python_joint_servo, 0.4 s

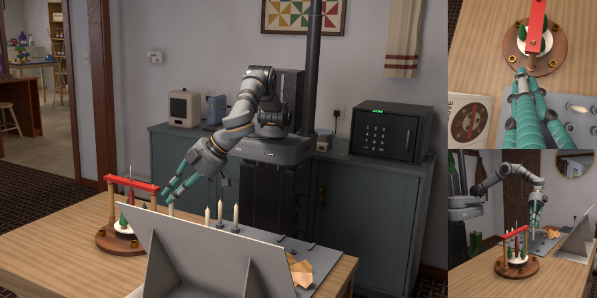R joints -50 38 50 72 -68 74 56, 671 30 183, 21 -63 -75, -69 -64 35, 16. Torso joints 761. Base. Camera 1651 778 675, -83 -48 -27, -51 86 2
arm.servo_j([-0.874, 0.665, 0.871, 1.253, -1.192, 1.295, 0.979])
arm.gripper.move(0.016)
torso.move(0.761)
base.move(0.000, 0.000, 0.000)

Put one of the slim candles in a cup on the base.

arm.servo_j([-0.590, 0.459, 1.081, 0.871, -1.196, 1.459, 0.810])
arm.gripper.move(0.007)
